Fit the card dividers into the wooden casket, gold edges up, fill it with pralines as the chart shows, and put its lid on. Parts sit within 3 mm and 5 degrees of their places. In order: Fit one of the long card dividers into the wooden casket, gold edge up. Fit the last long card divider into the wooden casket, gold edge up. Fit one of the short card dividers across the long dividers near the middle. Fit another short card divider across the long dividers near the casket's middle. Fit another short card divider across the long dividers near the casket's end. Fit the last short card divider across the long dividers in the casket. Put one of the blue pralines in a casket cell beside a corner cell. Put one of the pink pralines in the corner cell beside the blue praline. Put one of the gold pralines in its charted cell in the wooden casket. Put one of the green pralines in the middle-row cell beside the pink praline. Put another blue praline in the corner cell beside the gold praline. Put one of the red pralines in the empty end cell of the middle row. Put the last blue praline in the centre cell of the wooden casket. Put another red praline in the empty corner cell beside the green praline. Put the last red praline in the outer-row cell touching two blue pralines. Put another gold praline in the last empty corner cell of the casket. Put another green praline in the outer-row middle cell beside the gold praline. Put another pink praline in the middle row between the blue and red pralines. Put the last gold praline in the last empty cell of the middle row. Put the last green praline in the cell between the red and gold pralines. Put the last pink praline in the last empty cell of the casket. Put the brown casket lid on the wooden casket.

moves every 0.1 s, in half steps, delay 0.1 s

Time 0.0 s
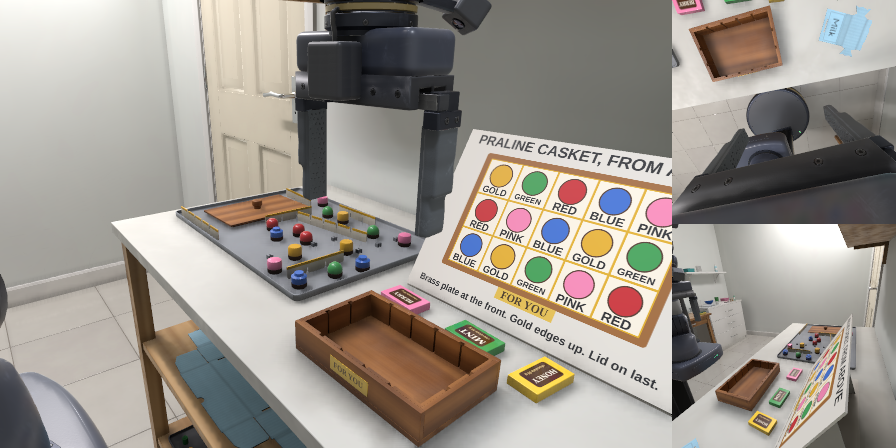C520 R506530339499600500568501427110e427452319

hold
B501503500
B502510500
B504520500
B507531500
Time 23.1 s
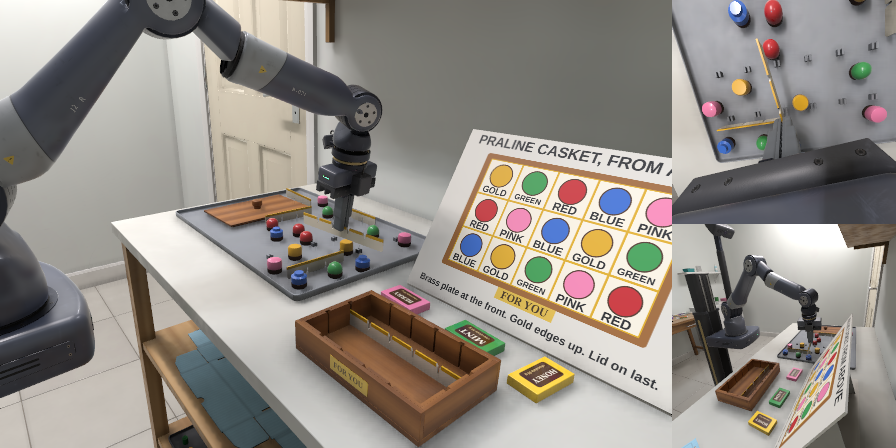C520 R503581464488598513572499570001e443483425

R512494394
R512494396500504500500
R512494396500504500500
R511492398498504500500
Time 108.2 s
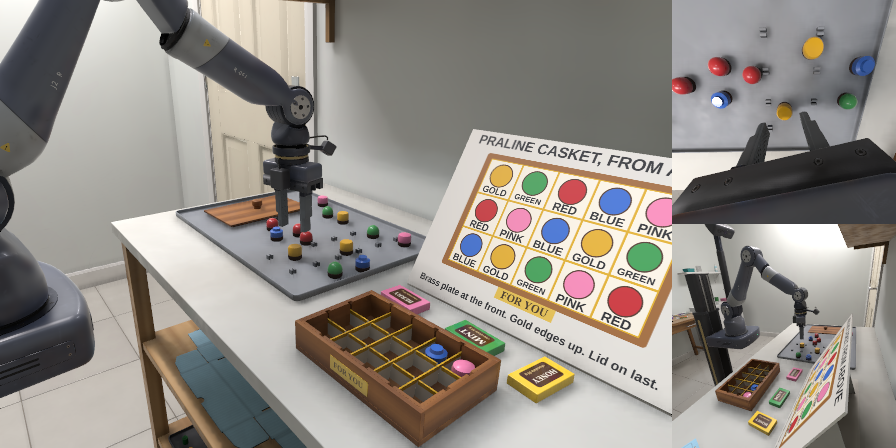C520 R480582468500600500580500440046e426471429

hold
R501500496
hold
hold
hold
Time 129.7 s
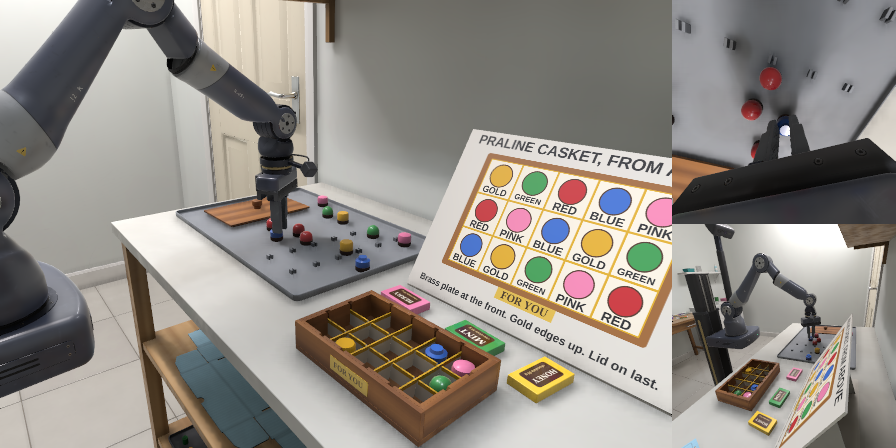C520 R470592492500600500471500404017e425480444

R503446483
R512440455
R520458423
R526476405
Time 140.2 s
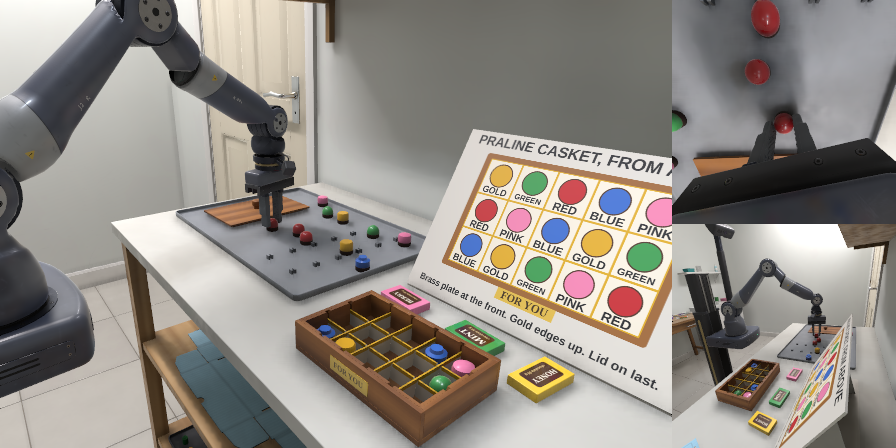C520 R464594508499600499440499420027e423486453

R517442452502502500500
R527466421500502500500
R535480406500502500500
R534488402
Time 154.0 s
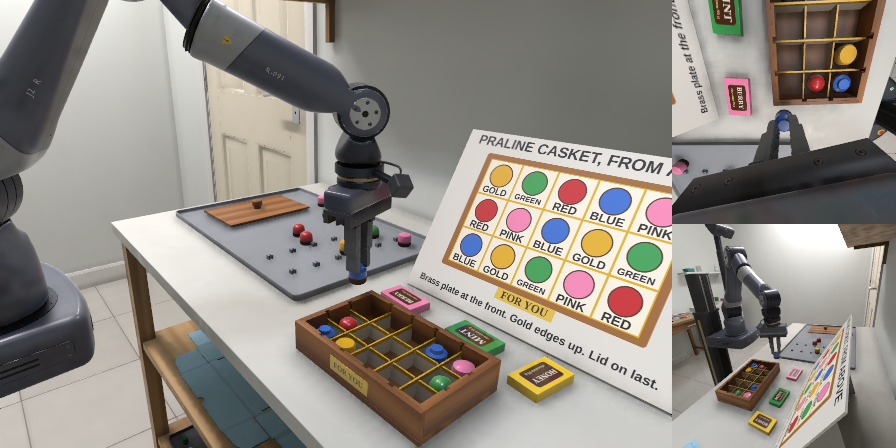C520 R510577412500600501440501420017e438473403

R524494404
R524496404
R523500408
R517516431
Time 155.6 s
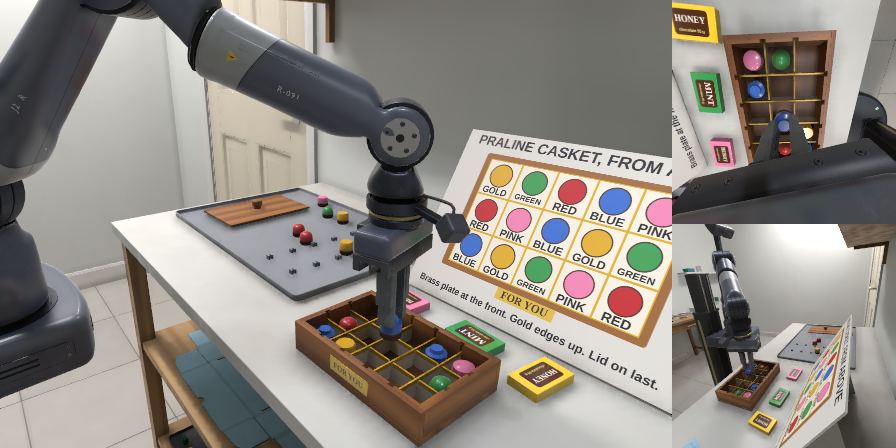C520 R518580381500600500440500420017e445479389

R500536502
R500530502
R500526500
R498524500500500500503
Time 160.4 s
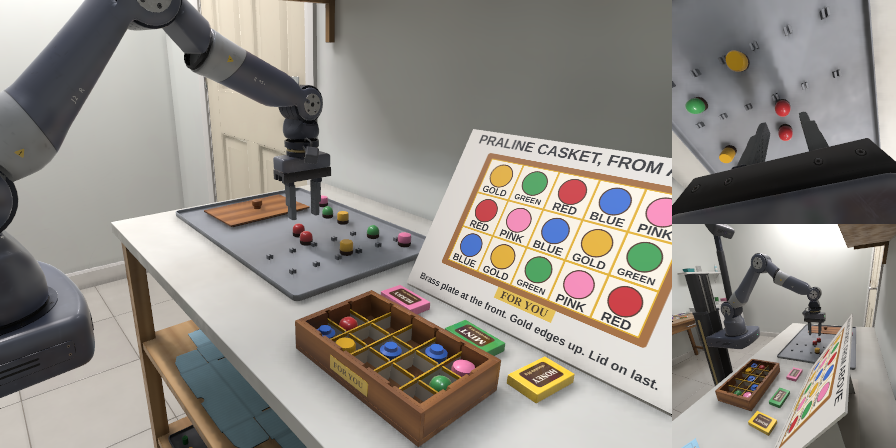C520 R484583489500600499416500445045e430480440

R498550500
R498554500
R500540500
R500522498500500500500
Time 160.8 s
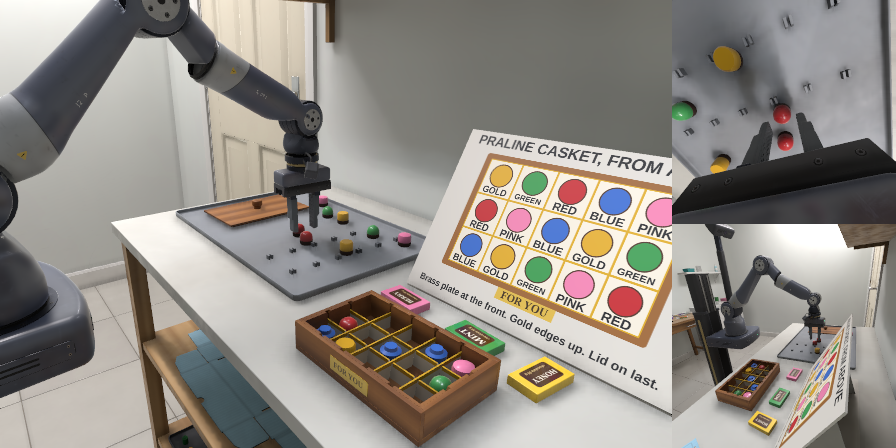C520 R483591489500600500416500445037e432484442

hold
hold
R500498498500500500487
hold
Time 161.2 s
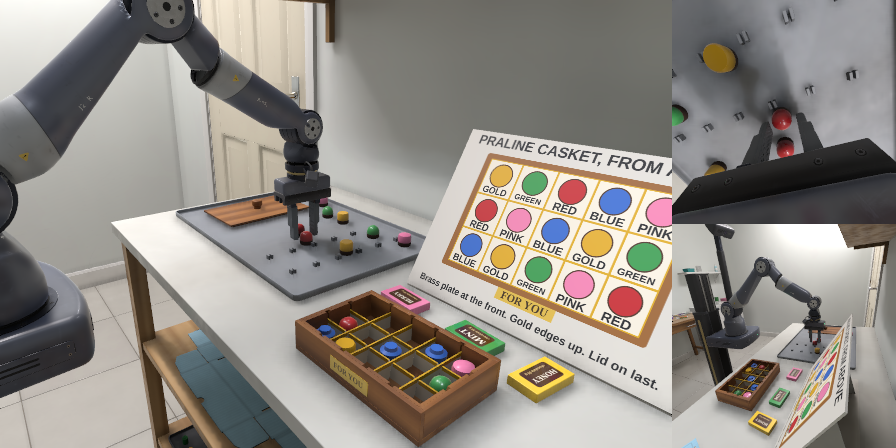C520 R483594489500600500416500445037e433485443

hold
hold
hold
R498498498500500500496
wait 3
R503466493
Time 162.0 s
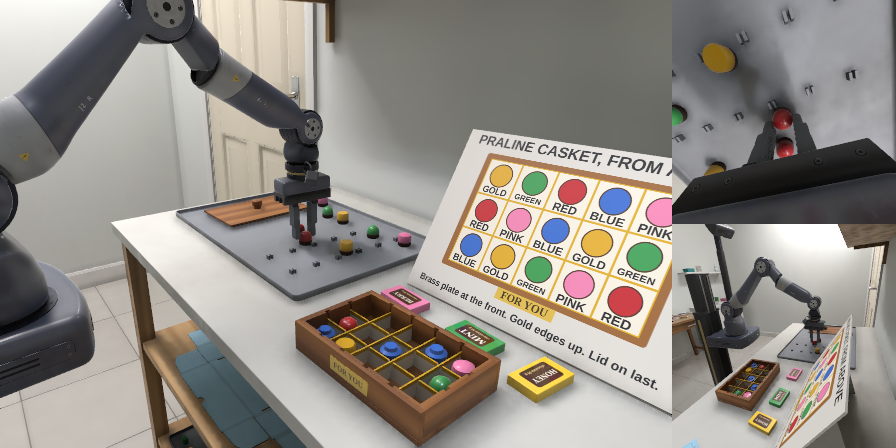C520 R483594489500600500416500445027e433485443

R504436481500502500500
R513440451500508500500
R523466420500514500500
R532482400500516500500
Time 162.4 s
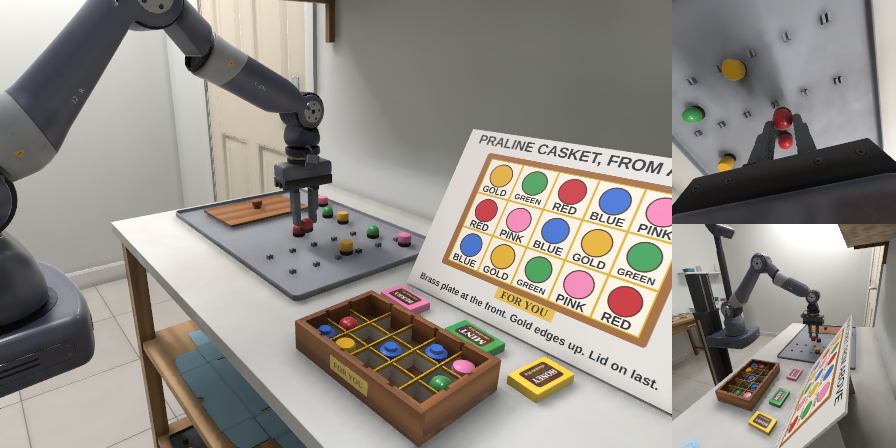C520 R485585484501600500415500447027e431480438

R531490396500516500500
R530494394500516500500
R530494394500516500500
R530492394498516500500
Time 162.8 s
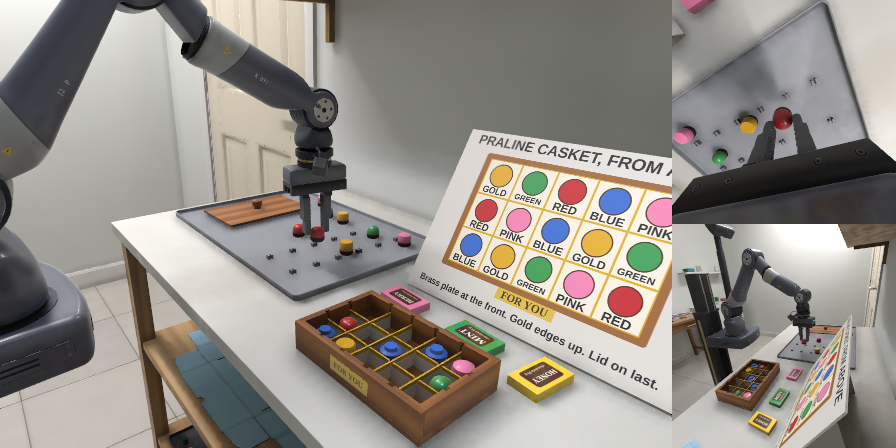C520 R492582462500600500409500458027e432475427

R530492394498516500500
R530494394500516500500
R530494394500516500500
R531494396498516498500
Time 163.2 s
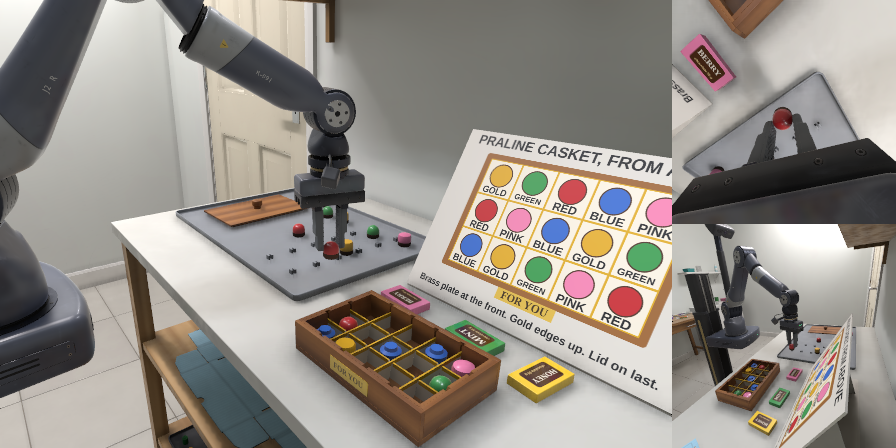C520 R499581439500600501405500470027e435472416

R533494396498516498500
R531494396500516500500
R531494396500516500500
R531494396498516500500
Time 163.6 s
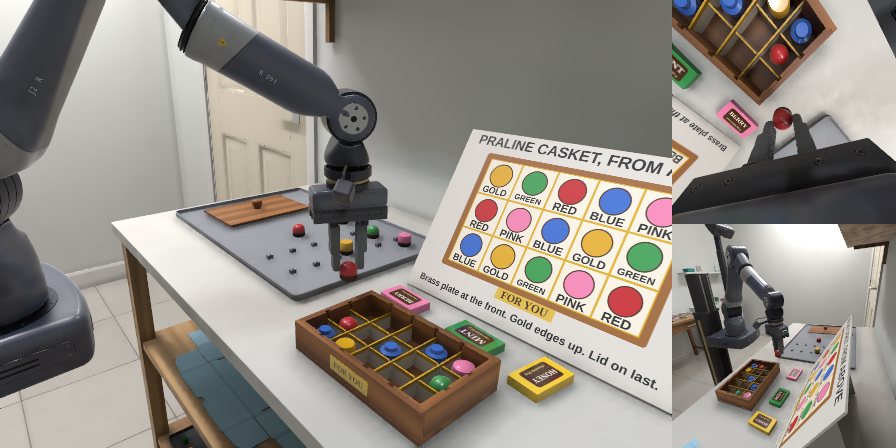C520 R506580417500600500402500482027e437473405

R530494394498516500500
R529492397500516500500
R529494397500516498500
R531494396498516498500
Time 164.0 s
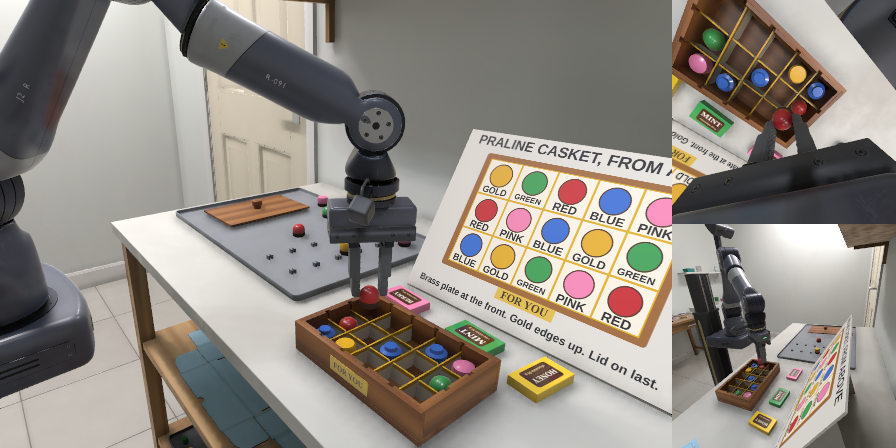C520 R513579394500600500400500494027e441475395

R531494396498516500500
R529494397500516500500
R528496403500514500500
R522512424498512498500
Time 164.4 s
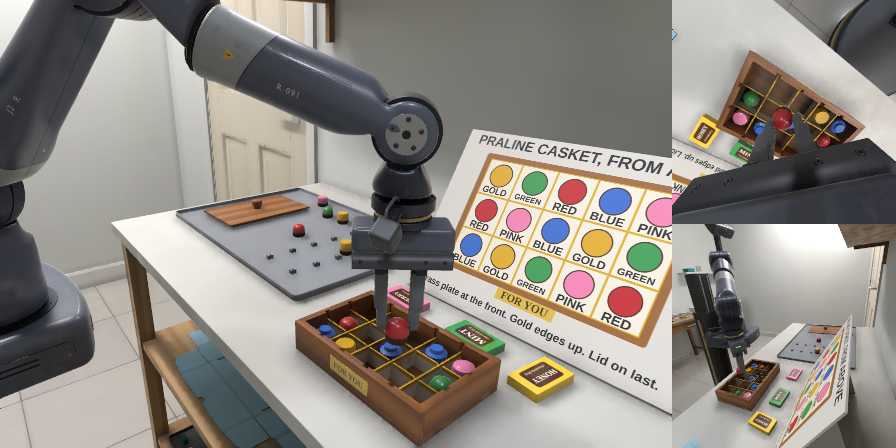C520 R520578372500600500400500506027e446481385

R513528453498508498500
R504520481
R501506494
R498498500500500500500
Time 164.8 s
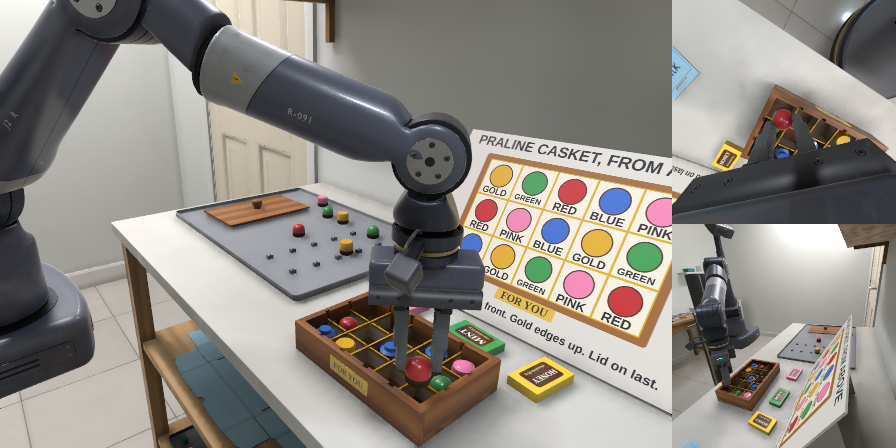C520 R523582360500600500401500512027e449486379

hold
hold
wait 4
R501514504
R501530506
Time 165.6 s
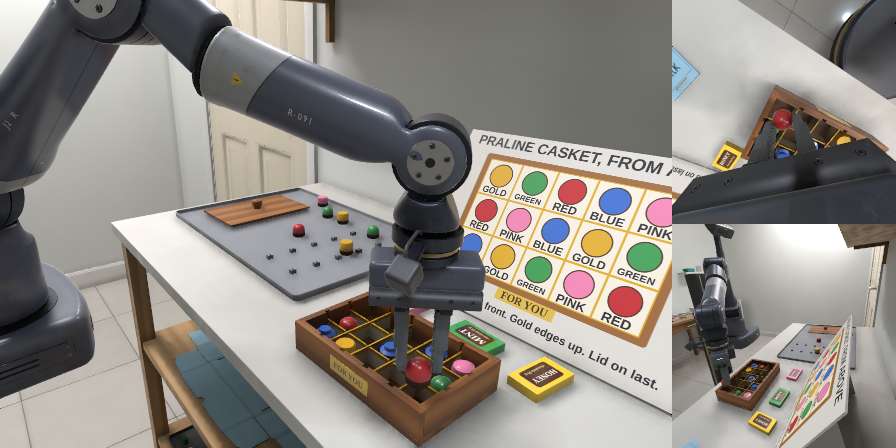C520 R523582360500600500401500512027e449486379

R501534504
R498528502500498500510
R498516500
R498506500
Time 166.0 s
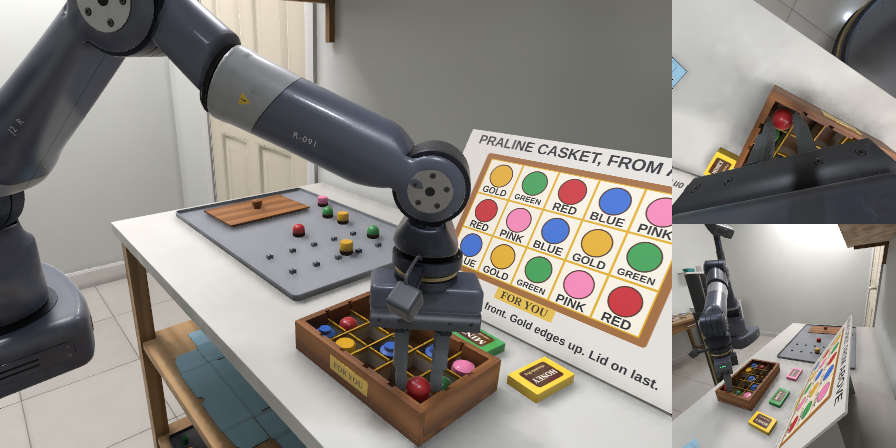C520 R524589361500600500401500511032e452489379

R498500500500500500494
hold
hold
hold
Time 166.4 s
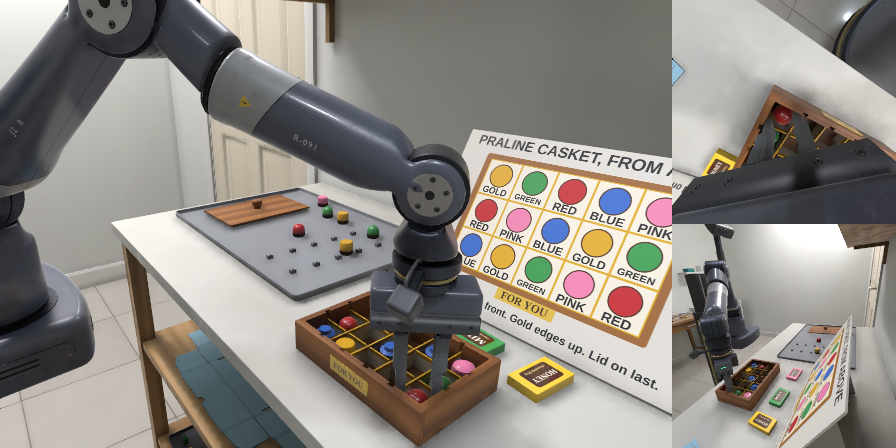C520 R524589361500600500401500511028e452489379

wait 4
R498498502
hold
hold
hold
R495468507
R492442520500502500503
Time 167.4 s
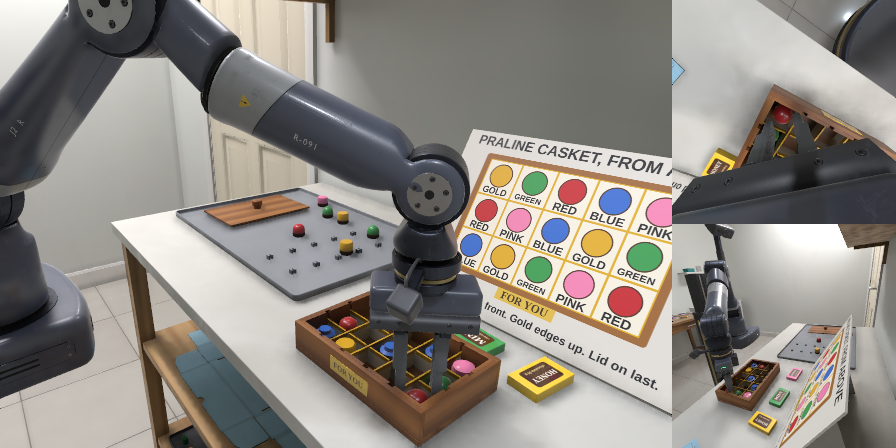C520 R524589361500600500401500511028e452489379

R482450552
R471476583
R468490600
R467496604
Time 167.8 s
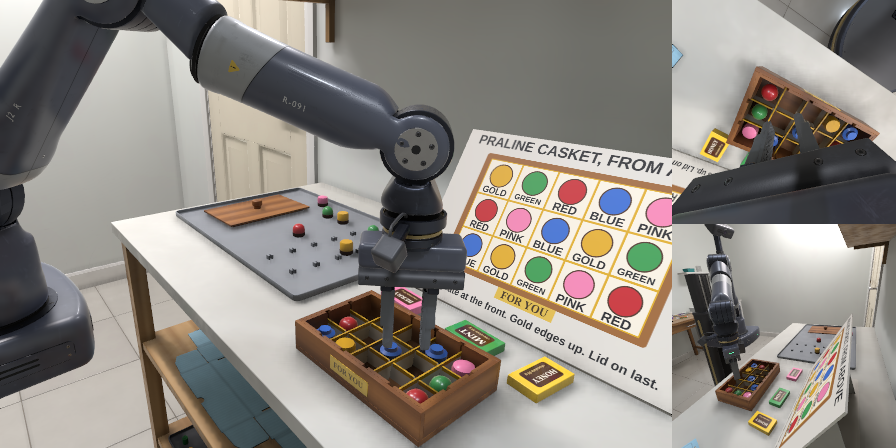C520 R520580372500600500401500512031e447482385

R467498602
R467498602502500500504
R467496600
R467496600
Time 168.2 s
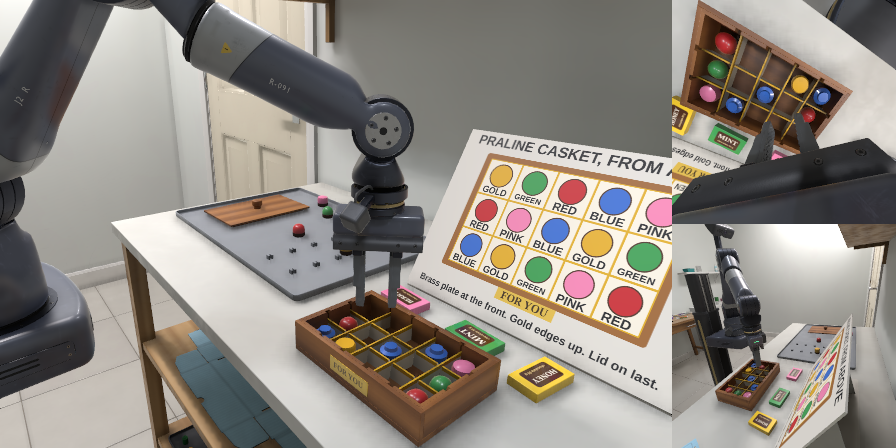C520 R513580394500600500401500512034e442476395

R469498602
R467498602
R467498602
R467498600502500500504
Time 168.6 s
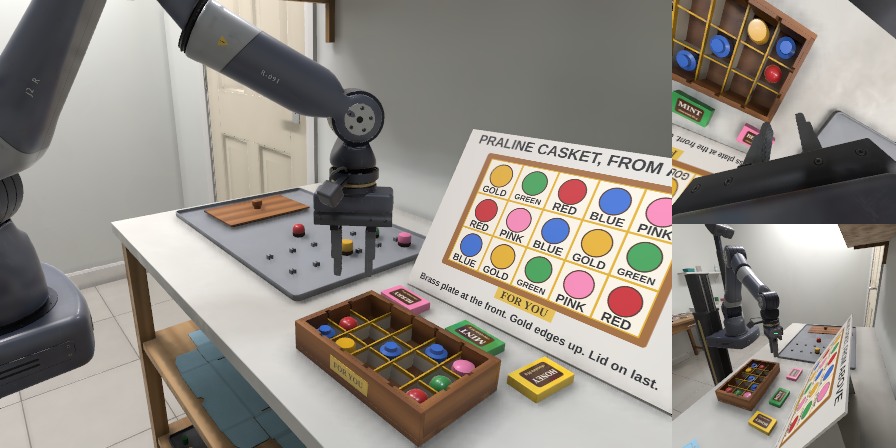C520 R506580416500600499401500512035e437472405

R467498602
R467496602
R467496602
R468496600
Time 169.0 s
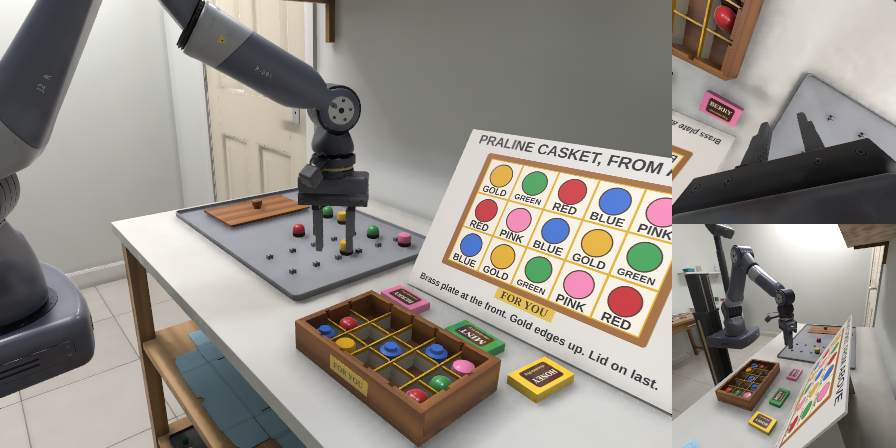C520 R499579438500600500401500512039e434472415

R467498602
R467498602502500500504
R467498600
R467498600
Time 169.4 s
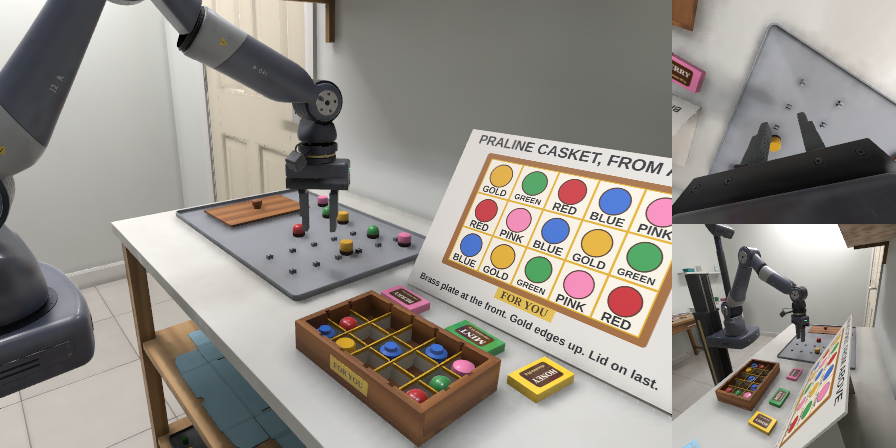C520 R492579461501600500401501512043e431473425

R468498600
R467498600
R467496600
R470500596500500502503
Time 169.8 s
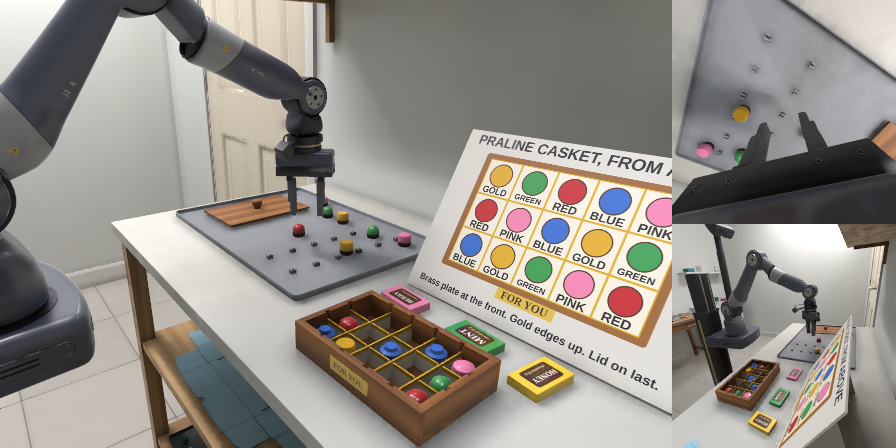C520 R485579483501600500401501512043e429477436

R476516574
R484528544
R492520520502500500500
hold
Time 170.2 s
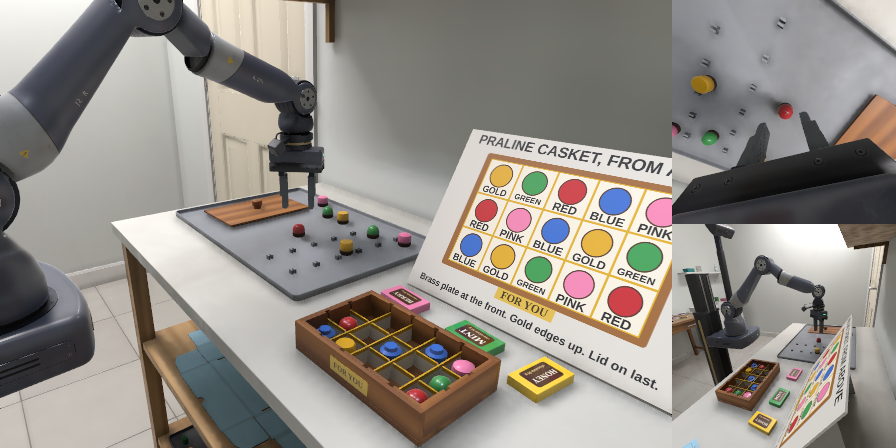C520 R480582499500600499401500512046e428483446

hold
hold
hold
hold
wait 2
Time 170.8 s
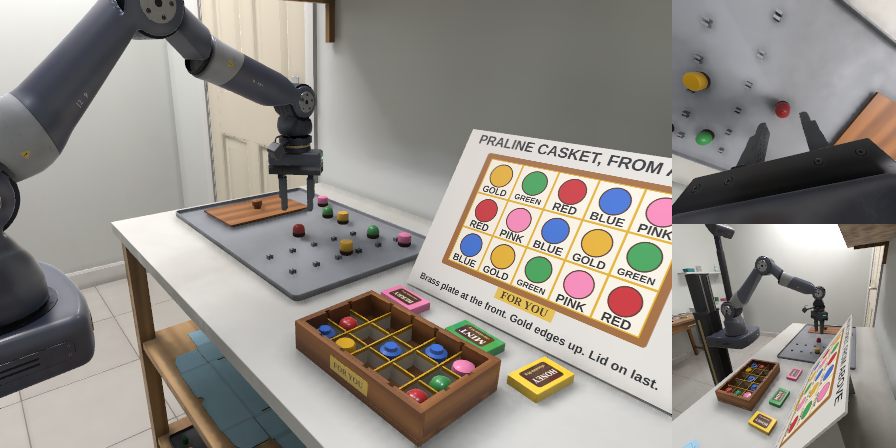C520 R479583500500600500401500512046e428483446

R501498496
hold
R499498496
hold
hold
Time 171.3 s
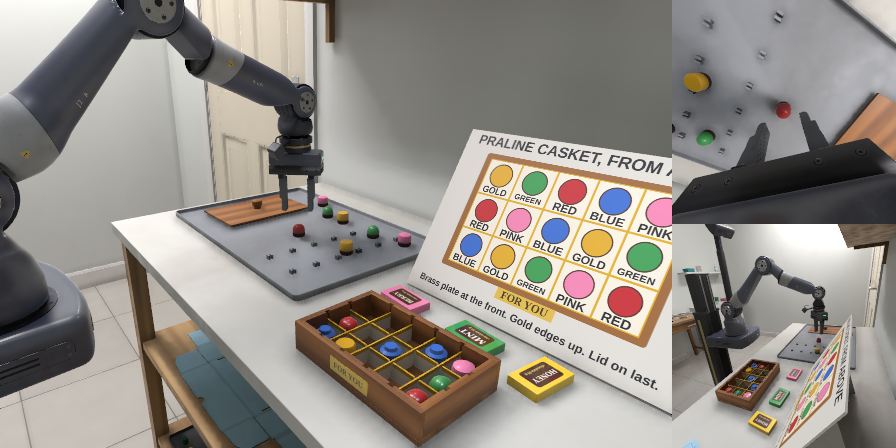C520 R480583499500600500401500512046e428483446

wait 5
R500526498500500500491
R500550498
R498554498
R498540498
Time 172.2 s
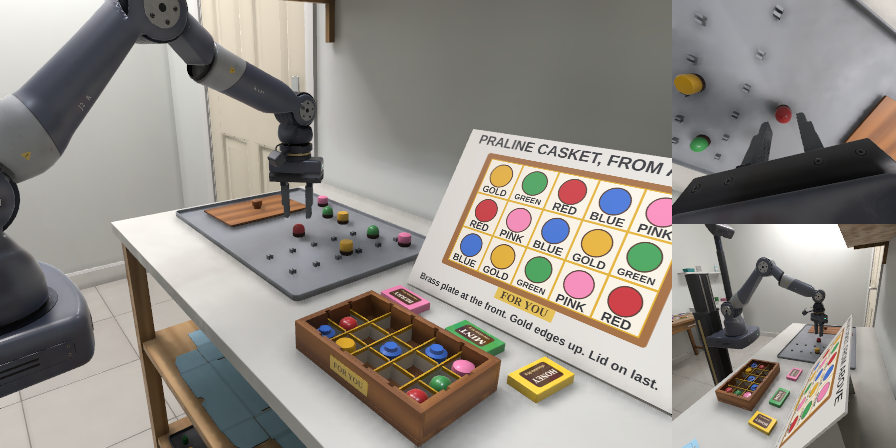C520 R480589499500600500401500512037e430486447

R500522498
hold
hold
R500496498502500500487
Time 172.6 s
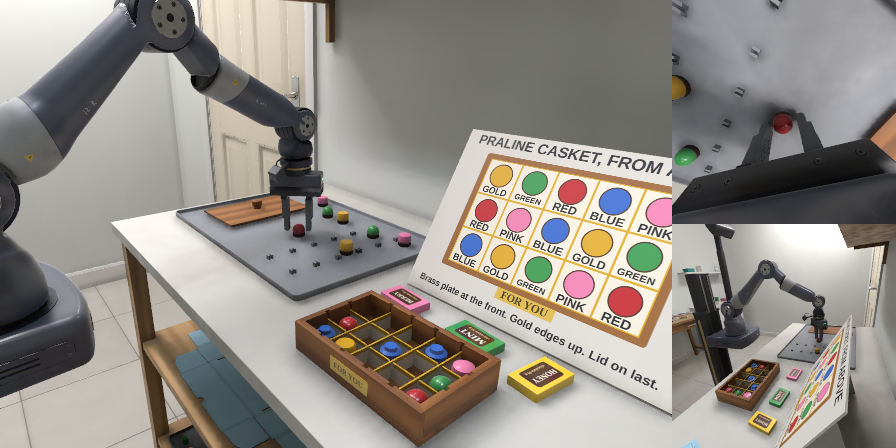C520 R479594499500600500401500512037e431488449

hold
R500498498500500500500
hold
hold
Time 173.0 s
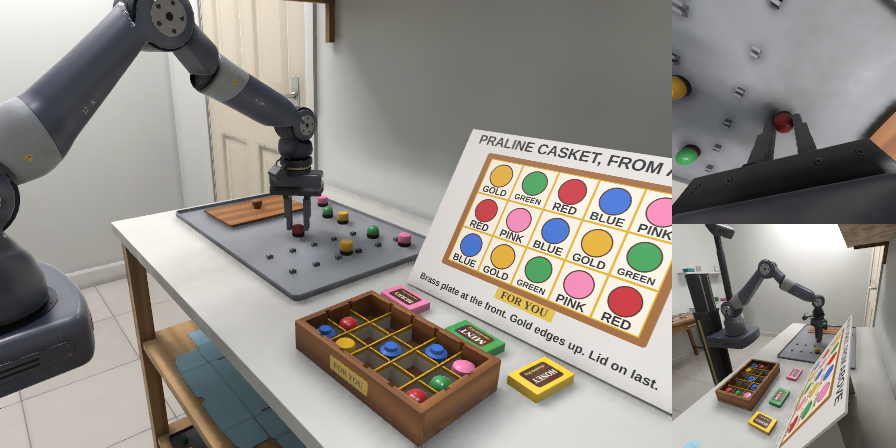C520 R480594499500600500401500512027e431488449

R498500498500500500496
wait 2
R501468494
R505438483
R519440453500506500500
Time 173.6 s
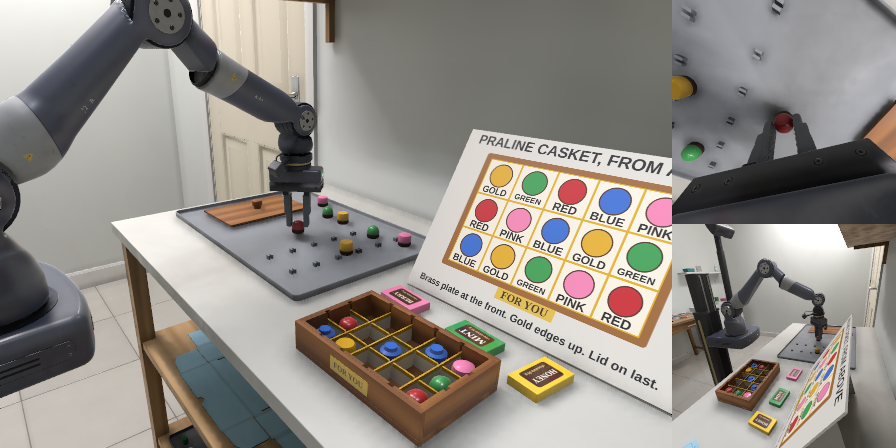C520 R480590499500600500401500512027e430487448

R532462423500512500500
R539480405500514500500
R540490403500512500500
R540492403500512500500
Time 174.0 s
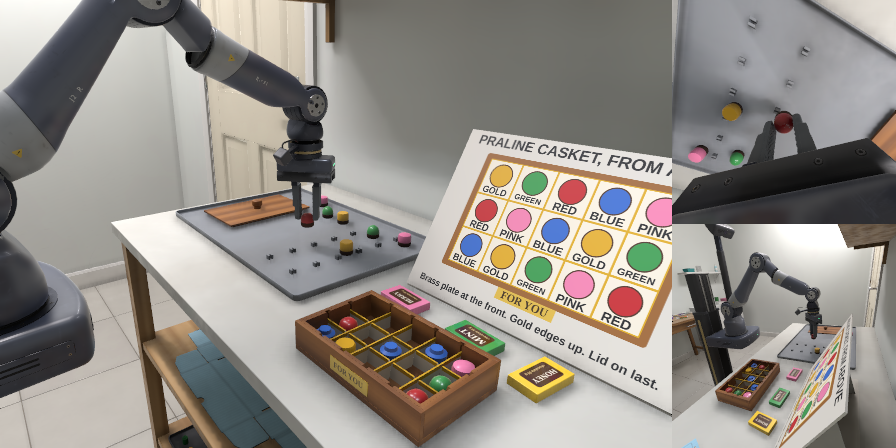C520 R487583482500600500402500520027e431479438

R540492401500514500500
R542492400498514498500
R542494400498512498500
R542494400500514500500
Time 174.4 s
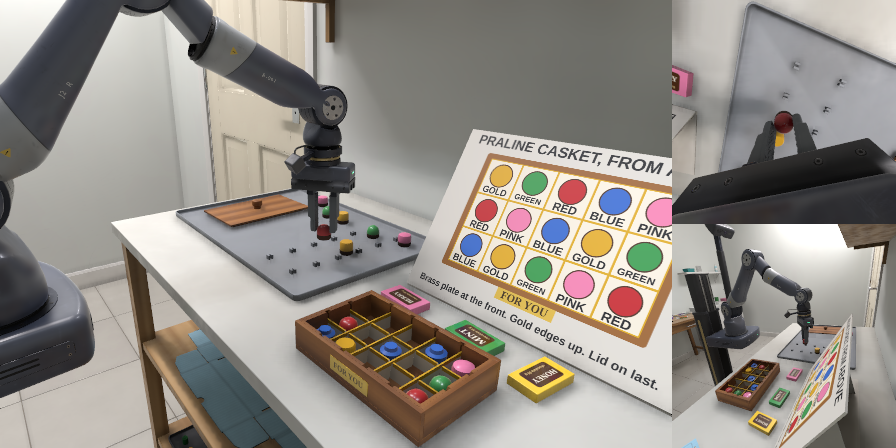C520 R496581461500600500404500530027e434476427

R540492401500514500500
R540492403500512500500
R540492401500512498500
R540494401498514498500
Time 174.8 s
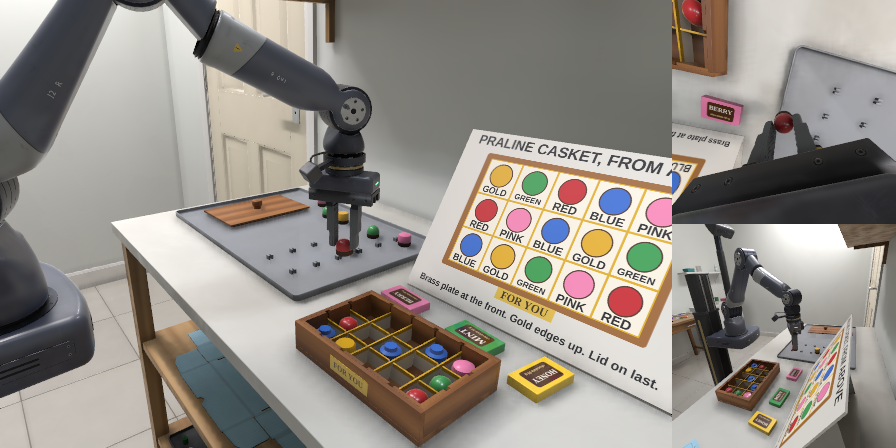C520 R505580439500600501408499539027e438475417

R541492398498514500500
R540492401500514500500
R540492403500514500500
R540494403498512500500
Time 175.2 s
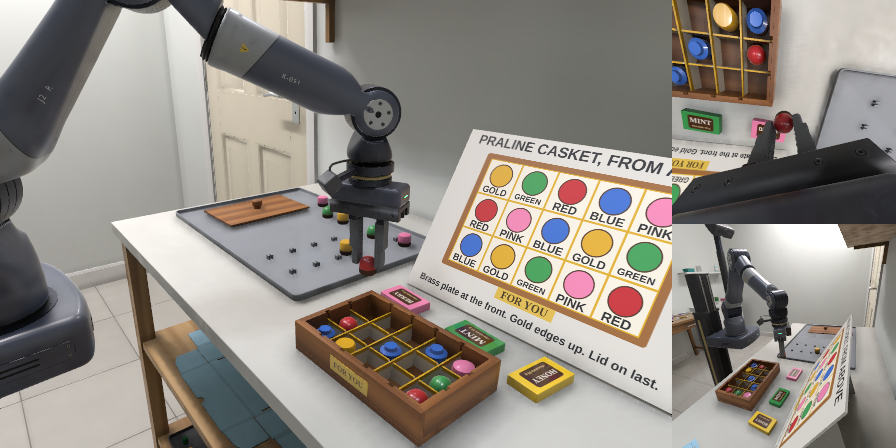C520 R514579418500600501413500549027e442476407

R540494401498512500500
R538494401500514498500
R537496407500514498500
R527512432500508500500
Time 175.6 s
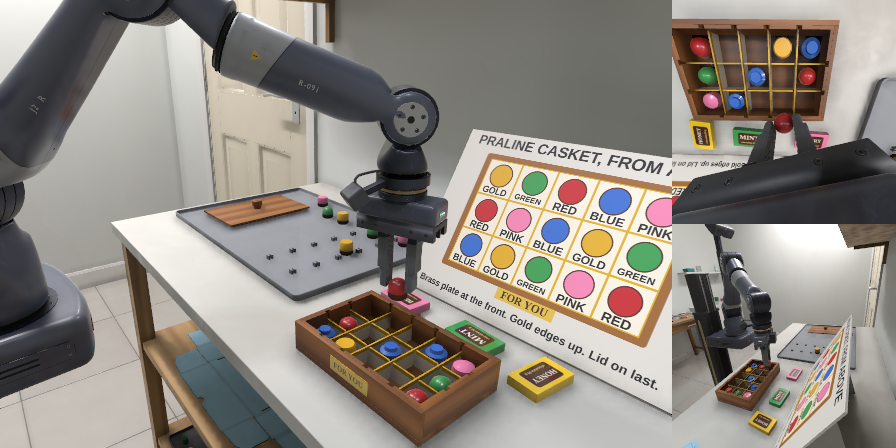C520 R523578396500600501418500557027e447481397

R518526458500504500500
R506522480
hold
R498498500
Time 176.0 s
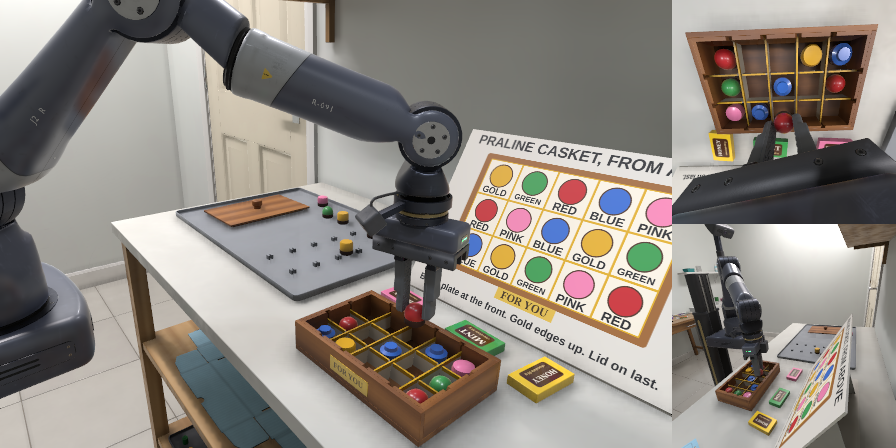C520 R527582388500600501420499560027e451486392

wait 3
R498498502
R499498504
hold
R498498500
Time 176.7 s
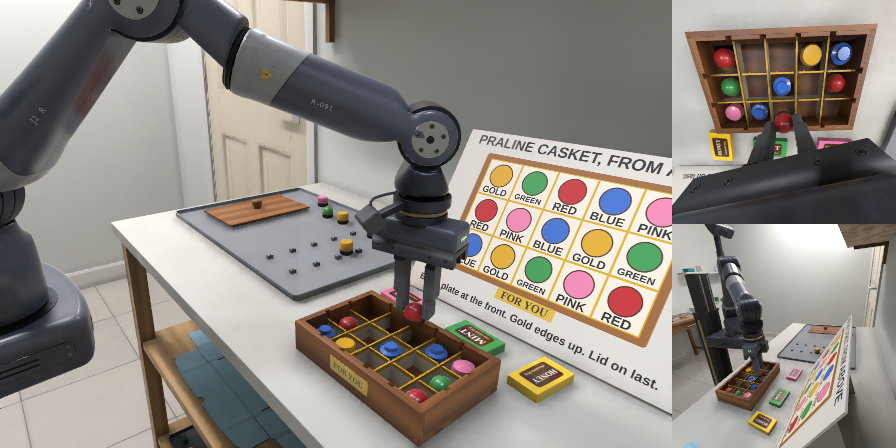C520 R527582389500600501420500560027e451485392

hold
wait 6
R498512498
R495526497500502498500
R495528497
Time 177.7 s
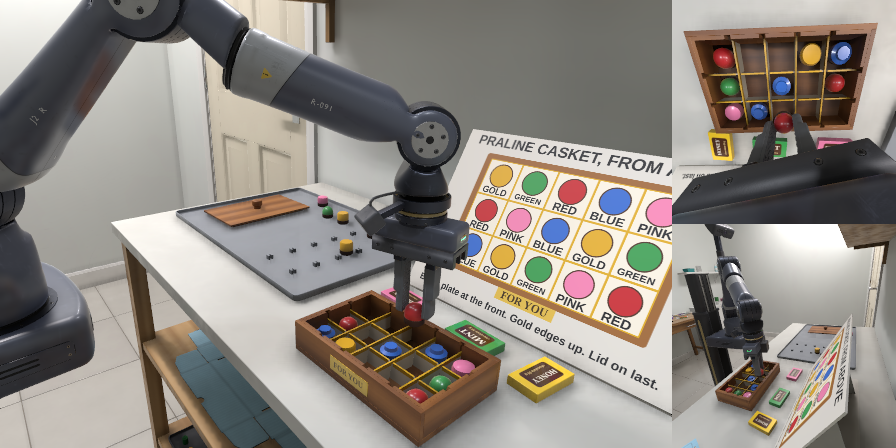C520 R527582389500600501420500560027e451486392

R496524499
R498524500
R498522500500500500510
R498512500
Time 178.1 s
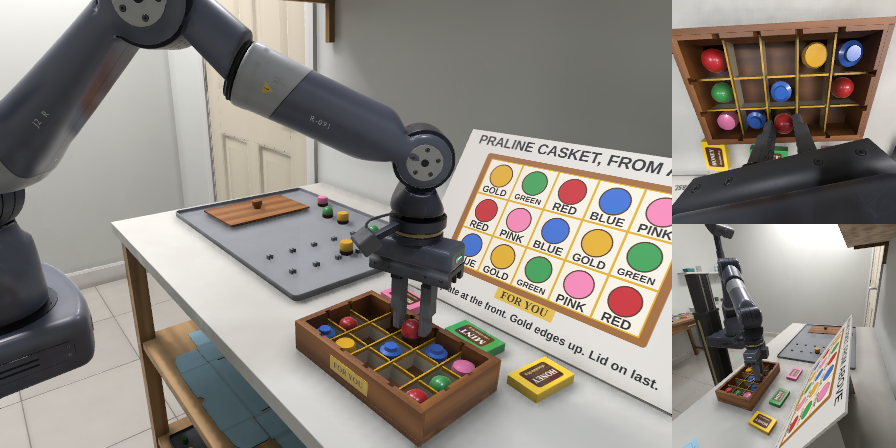C520 R526589388501600500420500560027e453488392

hold
hold
hold
R498498500500500500492
hold
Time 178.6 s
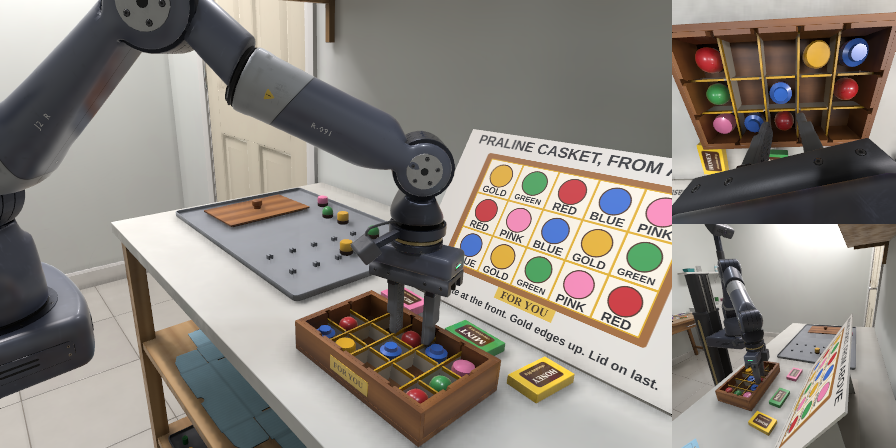C520 R526590388501600500420500560037e453488392

hold
hold
hold
R497466505
R495438515500498500500
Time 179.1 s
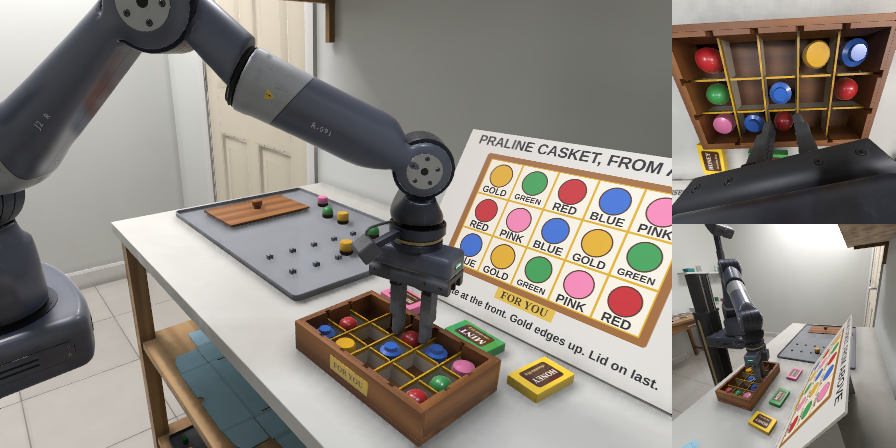C520 R526590389500600500420500560029e453488392

R488444545506492497503
R482470575513486495505
R478486596515482495500
R476494605517482493500
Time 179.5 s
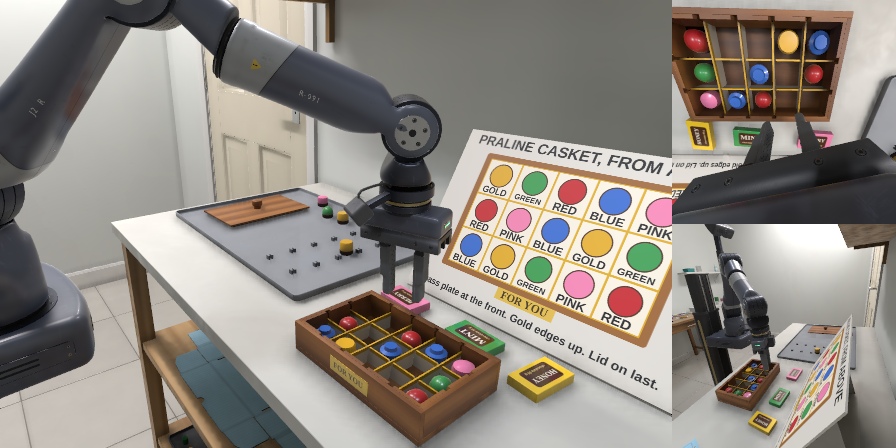C520 R523580400503600507416499554034e448482396

R472494609517480493500
R472494607517480493505
R474494607517482495500
R474494607519482494500
